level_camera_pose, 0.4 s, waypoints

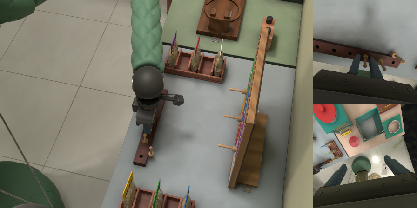R -149 723 172, 0 100 0, -43 0 -90, 110. L -28 1156 746, 0 100 0, -25 0 -97, 27. Base. Camera 1950, 0 81 58, 100 1 0
R463681293500600500457500410110 L493789436500600500475500403027 B500500500

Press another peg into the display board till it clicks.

L493789436500600500475500403000 B500499500
